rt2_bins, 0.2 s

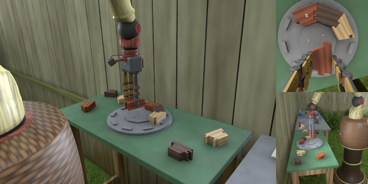R 547 112 104, 0 1 -100, -28 -96 -1, 46. Base. Camera -9 -478 416, 67 67 -33, 70 -72 -5

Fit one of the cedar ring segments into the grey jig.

0 122 96 123 128 128 100 182 128 128 128
